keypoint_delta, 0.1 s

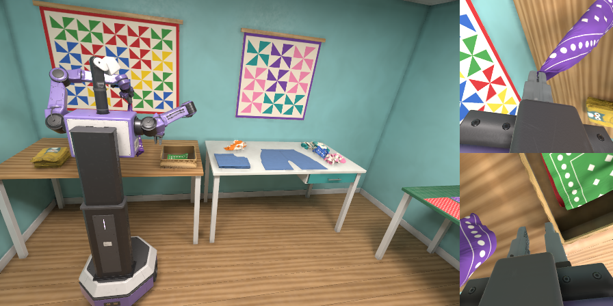R -524 688 1695, -5 97 23, 99 7 -8, 27. L -712 363 1660, -10 77 63, -33 58 -75, 1. Base. Camera 881, 4 39 92, 100 -9 0

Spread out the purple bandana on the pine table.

R503498505505500501504500495 L522501472485499496478505491
